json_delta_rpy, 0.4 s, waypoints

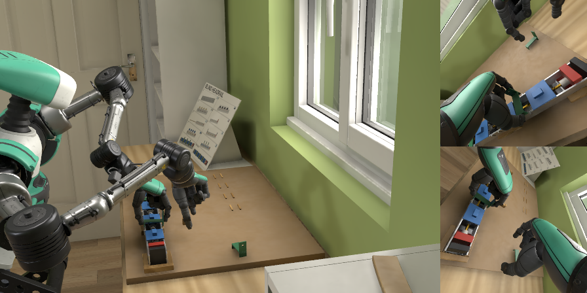R 523 -205 139, 16 -4 -99, 26 97 0, 41, tips 15 9 125, 15 85 126, 6 44 74, -10 40 66, -21 39 59. L 439 -70 82, 3 5 -100, -100 0 -3, 32, tips 15 -12 124, 16 -75 125, 6 -45 63, -11 -43 56, -22 -42 51. Base. Camera 396 -1399 686, 16 94 -30, 98 -18 -4

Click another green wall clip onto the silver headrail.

{"right": {"position": {"x": 0.0, "y": 0.1, "z": 0.1}, "thumb": {"thumb_x": 0.0, "thumb_y": 0.3, "thumb_z": 0.0}, "index": {"index_x": 0.0, "index_y": 0.2, "index_z": 0.0}, "middle": {"middle_x": 0.0, "middle_y": 0.1, "middle_z": -0.4}, "ring": {"ring_x": -0.1, "ring_y": 0.2, "ring_z": -0.5}, "little": {"little_x": 0.4, "little_y": 0.0, "little_z": 0.1}}, "left": {"position": {"x": -1.5, "y": 1.3, "z": -4.2}, "grip": 0.18, "thumb": {"thumb_x": 1.9, "thumb_y": -21.9, "thumb_z": -3.0}, "index": {"index_x": 2.2, "index_y": 21.0, "index_z": -5.0}, "middle": {"middle_x": 0.0, "middle_y": 0.3, "middle_z": 0.4}, "ring": {"ring_x": 0.2, "ring_y": 0.1, "ring_z": 0.1}, "little": {"little_x": 0.6, "little_y": 0.5, "little_z": 0.4}}}
